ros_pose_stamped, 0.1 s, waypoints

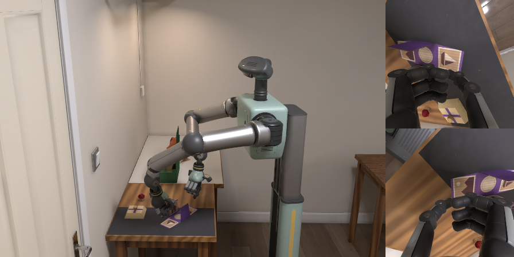R 369 -90 65, 14 15 -98, 67 72 21, 0, tips 0 -1 146, 23 11 108, 0 12 109, -23 11 108. L 538 85 64, -23 -25 -94, 64 68 -35, 0, tips 0 0 145, 23 -11 108, 0 -11 108, -23 -11 108. Base. Camera 569 1810 1073, -9 -95 -31, -99 10 0
right_pose: {position: {x: 0.3687, y: -0.0904, z: 0.0648}, orientation: {x: 0.365, y: 0.925, z: 0.095, w: 0.040}}
right_gripper: {position: 0.0000}
right_thumb: {thumb_x: 0.0000, thumb_y: -0.0005, thumb_z: 0.1456}
right_index: {index_x: 0.0230, index_y: 0.0112, index_z: 0.1085}
right_middle: {middle_x: 0.0000, middle_y: 0.0117, middle_z: 0.1085}
right_ring: {ring_x: -0.0230, ring_y: 0.0109, ring_z: 0.1084}
left_pose: {position: {x: 0.5381, y: 0.0853, z: 0.0639}, orientation: {x: -0.363, y: -0.915, z: 0.164, w: 0.063}}
left_gripper: {position: 0.0000}
left_thumb: {thumb_x: 0.0000, thumb_y: 0.0000, thumb_z: 0.1450}
left_index: {index_x: 0.0230, index_y: -0.0108, index_z: 0.1084}
left_middle: {middle_x: 0.0000, middle_y: -0.0109, middle_z: 0.1082}
left_ring: {ring_x: -0.0230, ring_y: -0.0108, ring_z: 0.1084}
base: {forward: 0.0000, left: 0.0000, turn_left: 0.000}

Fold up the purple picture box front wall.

right_pose: {position: {x: 0.3666, y: -0.0859, z: 0.0248}, orientation: {x: 0.364, y: 0.926, z: 0.095, w: 0.039}}
right_thumb: {thumb_x: 0.0000, thumb_y: -0.0011, thumb_z: 0.1460}
right_index: {index_x: 0.0230, index_y: 0.0109, index_z: 0.1087}
right_middle: {middle_x: 0.0000, middle_y: 0.0128, middle_z: 0.1098}
right_ring: {ring_x: -0.0230, ring_y: 0.0113, ring_z: 0.1089}
left_pose: {position: {x: 0.5243, y: 0.0839, z: 0.0237}, orientation: {x: -0.361, y: -0.916, z: 0.163, w: 0.065}}
left_thumb: {thumb_x: 0.0000, thumb_y: 0.0007, thumb_z: 0.1451}
left_index: {index_x: 0.0230, index_y: -0.0113, index_z: 0.1091}
left_middle: {middle_x: 0.0000, middle_y: -0.0115, middle_z: 0.1078}
left_ring: {ring_x: -0.0230, ring_y: -0.0113, ring_z: 0.1091}
base: {forward: 0.0002, left: -0.0004, turn_left: 0.000}
